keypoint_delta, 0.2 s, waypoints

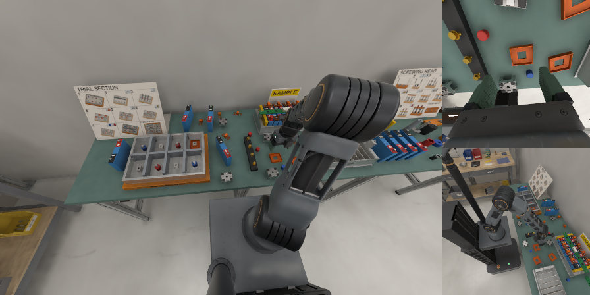R 287 598 418, 0 100 1, 98 0 18, 77. Base. Head -5 56. Camera 718, 0 83 56, 100 0 0

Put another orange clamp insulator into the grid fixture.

R515541499496500504507498496 B500500500 E500499
